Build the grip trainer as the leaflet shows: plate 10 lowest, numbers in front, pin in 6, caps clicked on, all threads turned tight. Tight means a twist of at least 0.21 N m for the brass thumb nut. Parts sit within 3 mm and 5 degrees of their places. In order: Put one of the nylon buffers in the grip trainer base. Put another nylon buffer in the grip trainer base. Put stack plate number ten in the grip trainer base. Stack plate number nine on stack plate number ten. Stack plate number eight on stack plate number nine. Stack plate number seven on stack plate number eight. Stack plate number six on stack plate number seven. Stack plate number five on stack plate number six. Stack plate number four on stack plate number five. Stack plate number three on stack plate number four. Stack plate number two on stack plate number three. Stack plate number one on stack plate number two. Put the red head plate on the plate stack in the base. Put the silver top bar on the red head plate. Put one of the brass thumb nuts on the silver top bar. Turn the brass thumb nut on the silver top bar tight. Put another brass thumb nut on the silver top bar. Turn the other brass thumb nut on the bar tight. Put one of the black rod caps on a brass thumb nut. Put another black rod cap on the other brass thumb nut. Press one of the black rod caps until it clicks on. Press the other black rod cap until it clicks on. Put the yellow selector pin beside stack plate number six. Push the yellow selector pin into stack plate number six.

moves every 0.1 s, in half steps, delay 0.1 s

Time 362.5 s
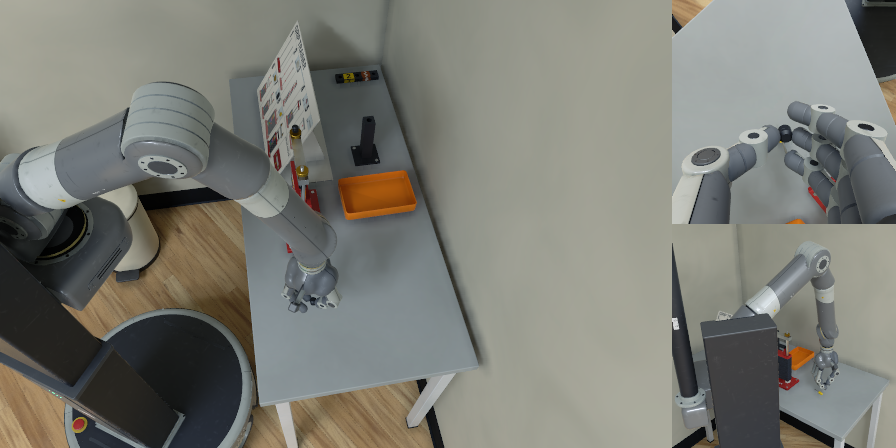C557 R496773385501600500407501537011t500484676i530512677m500518679r470512677e451618365

R477408579501474502500
R477408579499474503500
R479408578501474502500
R480408580501472502500
R483406577500472500500
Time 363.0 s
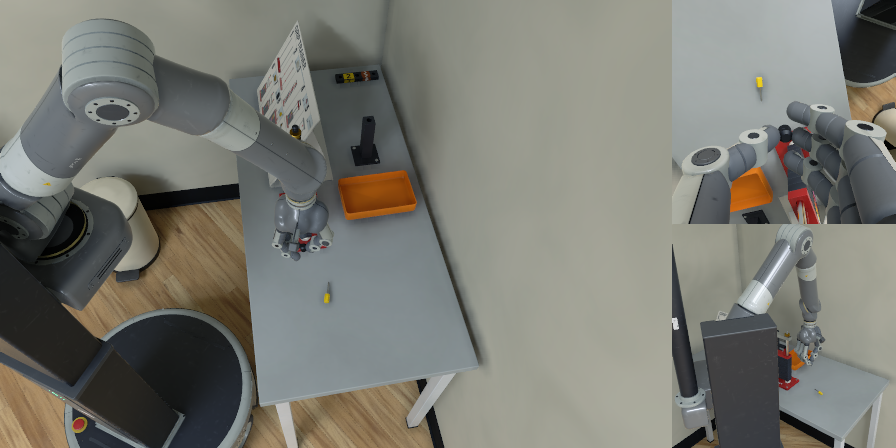C557 R490747406501600500401501512011t500484676i530511677m500518679r470511677e436602372

R486404577500474500500
R489408580501474502500
R493416583501474502500
R499436587501478502500t500506498m500490496
R505456586501482502500
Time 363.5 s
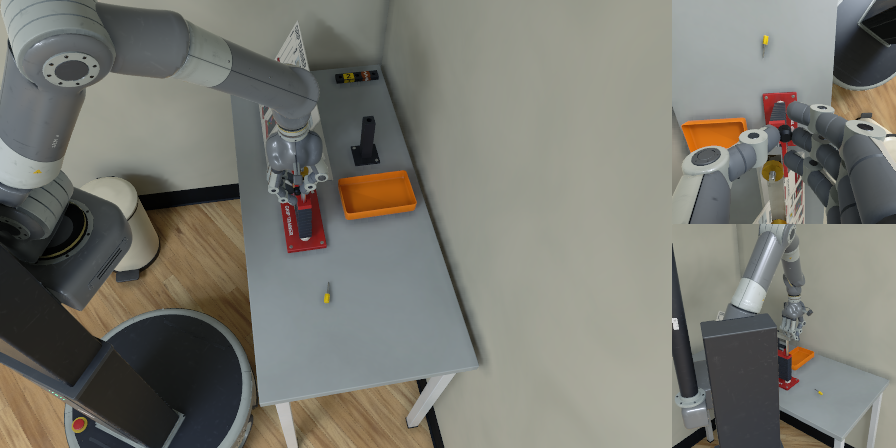C557 R487723429501600500401501487011t500484676i530511677m500518679r470511677e426595378

R508480569501488502500
R509494547501492502500
R505498524
hold
hold
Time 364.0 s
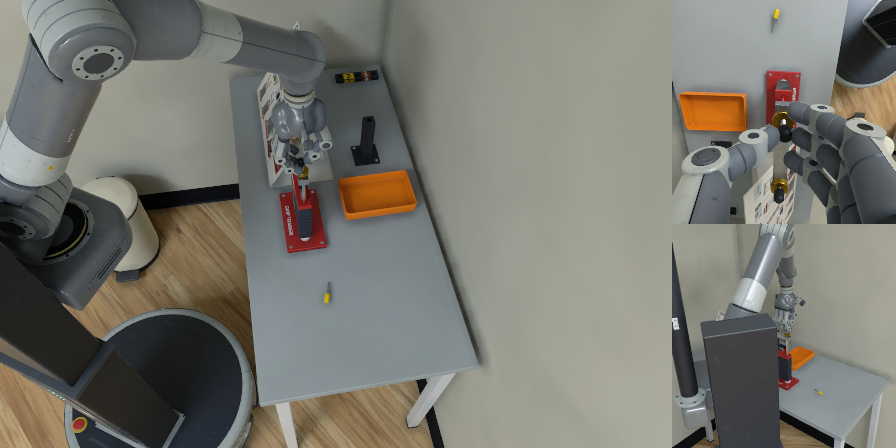C557 R489721440500600500402500481011t500483676i530511677m500518679r470511677e430598382

hold
R502502499
R503506501
R503510501
R501512502
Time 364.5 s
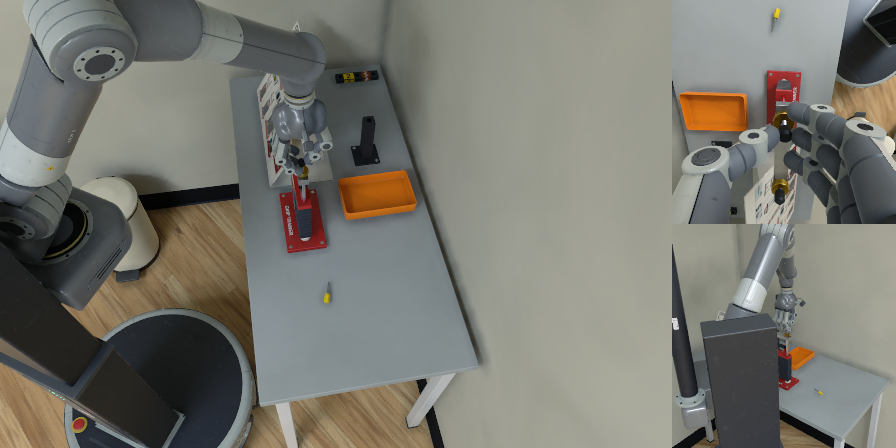C557 R489722440500600500402500481011t500483676i530511677m500518679r470511677e431598382

R500514500
R500514500
R500510500
R500506500
hold
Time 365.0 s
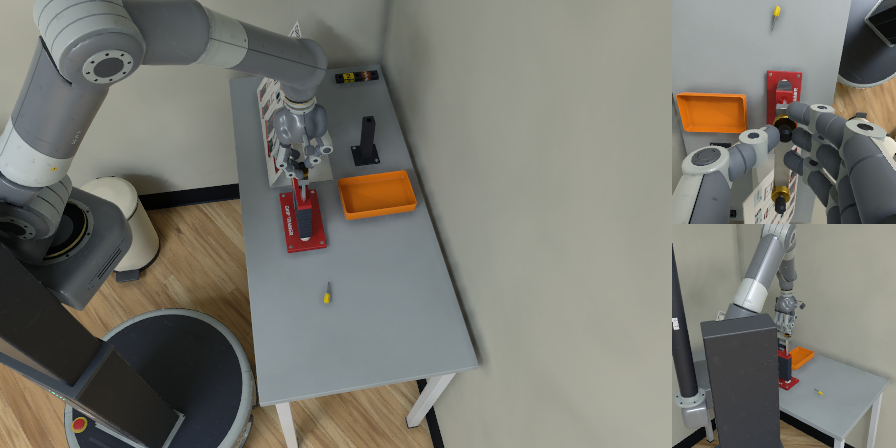C557 R489725440500600500402500481011t500483676i530511677m500518679r470511677e432599382

hold
R500500500
hold
Rt500504499m500492498
Rt500501500m500497499
Rt500499500i500501500m500501500r500501500
Rt500498500i500503500m500502500r500503500
